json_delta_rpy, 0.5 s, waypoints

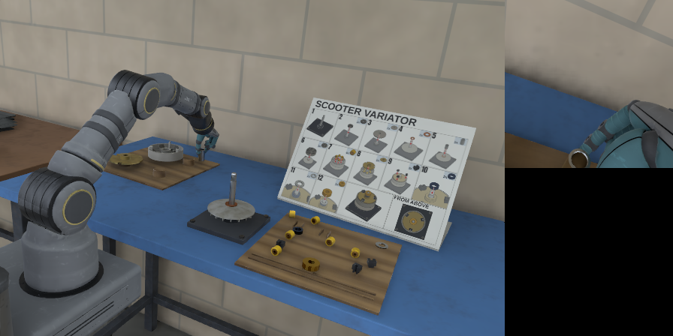R 687 94 45, 11 36 -93, 96 -29 0, 7, tips 13 24 104, 14 52 105, 5 37 59. Base. Camera -437 -614 456, 86 40 -32, 45 -89 9

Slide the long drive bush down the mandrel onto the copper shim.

{"arm": {"position": {"x": -89.3, "y": -83.6, "z": 44.8}, "grip": 0.00, "thumb": {"thumb_x": 1.8, "thumb_y": 16.1, "thumb_z": -4.9}, "index": {"index_x": 1.7, "index_y": -16.2, "index_z": -6.1}, "middle": {"middle_x": 0.0, "middle_y": 0.1, "middle_z": -4.4}}, "base": {"forward": 0.1, "left": -0.2, "turn_left": 0.0}}
